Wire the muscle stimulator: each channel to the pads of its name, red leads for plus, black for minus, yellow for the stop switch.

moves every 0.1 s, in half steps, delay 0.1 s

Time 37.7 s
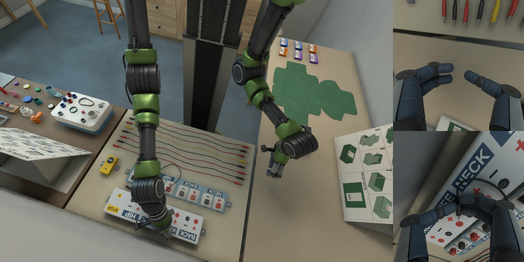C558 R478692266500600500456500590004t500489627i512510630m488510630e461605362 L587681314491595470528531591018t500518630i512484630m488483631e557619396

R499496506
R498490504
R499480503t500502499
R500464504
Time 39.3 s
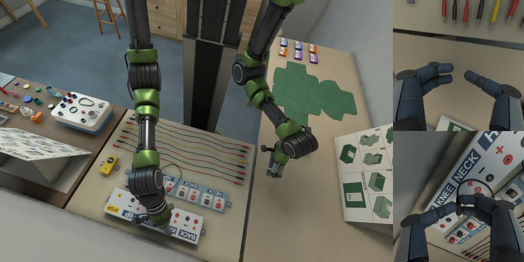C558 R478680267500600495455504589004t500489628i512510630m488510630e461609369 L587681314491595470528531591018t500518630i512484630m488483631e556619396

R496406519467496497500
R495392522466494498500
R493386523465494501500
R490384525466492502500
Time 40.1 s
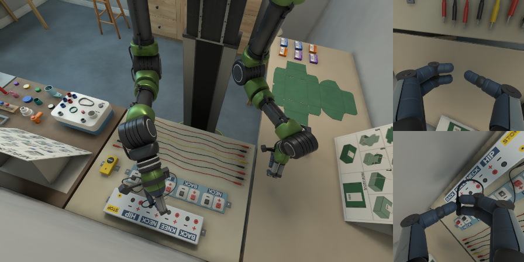C558 R475644274501591459447536577004t500489628i512510630m488510630e458618394 L587681314491595470528531591018t500518630i512484630m488483631e557619396

R481386533472484513500
R478384533472484515500
R478386533472486515500
R478384533470486516500
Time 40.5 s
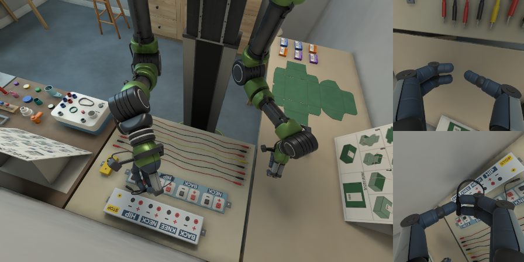C558 R472626278499584446438542566004t500489628i512510630m488510630e457619400 L587681314491595470528531591018t500518630i512484630m488483631e557619396

R479386534471486518500
R482384532471486518500
R483384529471486521500
R488384526471486521500
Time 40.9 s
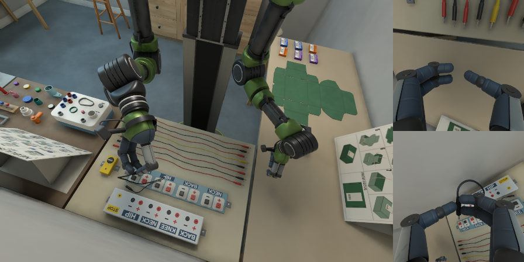C558 R469604284495571430427545551004t500489628i512510630m488510630e456620404 L587681314491595470528531591018t500518630i512484630m488483631e557619396

R496384524469484522500
R504384518467484523500
R510384515468482525500
R515386512468482525500
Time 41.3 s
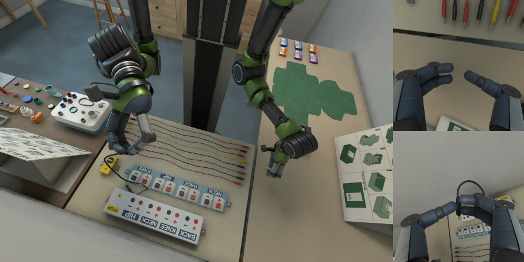C558 R468584287494556418417543536004t500489628i512510630m488510630e456619402 L587681314491595470528531591018t500518630i512484630m488483631e557619396

R517388513467482526500
R519394512468482525500
R524400511468482525500t500502500i500498500m500498500
R537416510473480521500i500498499m500498499
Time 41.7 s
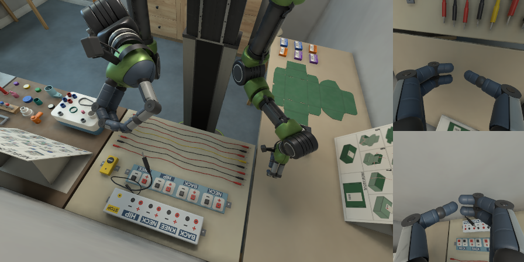C558 R470567288495541409409536521002t500490627i512509630m488509630e456618395 L587681314491595470528531591018t500518630i512484630m488483631e557619396

R553432509477478519500t500502502i500496501m500496501
R574452508483474518500t500502502
R590468508488472515500t500503501i500497501m500497501
R606482507491468513500t500505497i500496498m500496498
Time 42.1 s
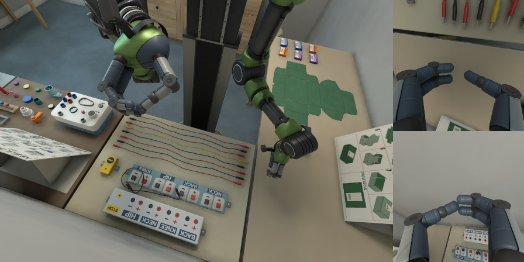C558 R481553289504527404403525503000t500492629i512505630m488506630e457617388 L587681314491595470528531591018t500518630i512484630m488483631e557619396

R584492506495476510500t500513490i500490493m500490493
R548496505t500519483i500484489m500484489
Rt500515488i500488492m500488492
Rt500509494i500492496m500492496
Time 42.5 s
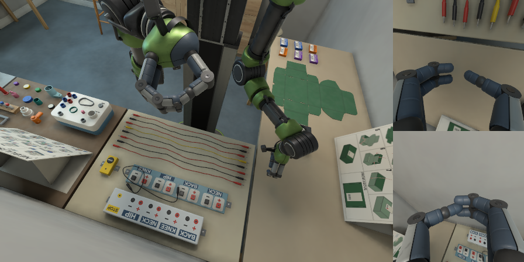C558 R494551290515524404402519490000t500498625i512502628m488502628e461615384 L587681314491595470527531591018t500518630i512484630m488483631e557619396

Rt500502499i500497499m500497499
Rt500499501i500500501m500500501
Rt500496503i500502502m500502502
Rt500496503i500503502m500503502
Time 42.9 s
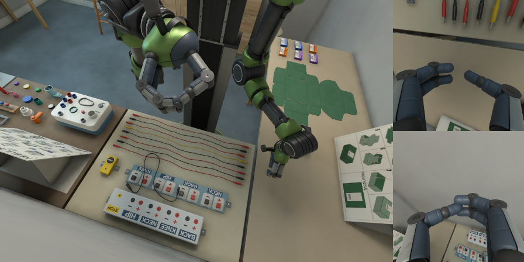C558 R494551290515525404402519490000t500498625i512502629m488502629e461615384 L587681314491595470528531591018t500518630i512484630m488483631e557619396

hold
Rt500497501
hold
hold
